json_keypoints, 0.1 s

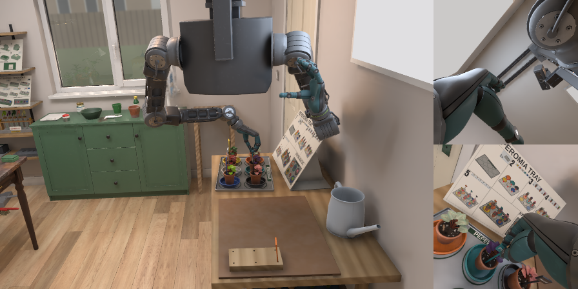R -280 73 1037, 9 8 -99, -8 99 7, 0, tips 14 43 124, 21 55 126, 2 55 125, -13 49 121. L 234 227 1481, 35 -84 42, -1 -45 -89, 96, tips 15 12 123, 21 -106 124, 4 -106 125, -13 -107 122. Base. Camera 1347 162 1688, -92 -15 -36, -14 99 -4
{"right": {"points": [-290.8, 63.4, 1156.3, -278.9, 63.3, 1036.4, -280.6, 83.2, 1037.9], "thumb": [14.4, 42.6, 124.2], "index": [21.0, 55.2, 125.6], "middle": [2.4, 55.4, 124.8], "ring": [-13.0, 49.0, 121.4]}, "left": {"points": [192.6, 327.4, 1430.5, 233.5, 200.6, 1429.1, 234.6, 252.8, 1532.7], "thumb": [15.1, 12.0, 123.1], "index": [21.1, -105.7, 124.2], "middle": [4.0, -106.2, 125.3], "ring": [-12.5, -106.9, 121.5]}, "base": [0.0, 0.0, 0.000]}

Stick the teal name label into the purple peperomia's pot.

{"right": {"points": [-289.9, 63.3, 1154.3, -277.0, 61.7, 1034.6, -278.7, 81.6, 1035.8], "thumb": [20.4, 81.5, 101.2], "index": [19.2, 31.4, 113.6], "middle": [4.7, 42.8, 118.7]}, "left": {"points": [193.1, 327.3, 1431.0, 234.0, 200.5, 1429.6, 235.0, 252.7, 1533.2]}, "base": [-0.2, -0.1, 0.000]}
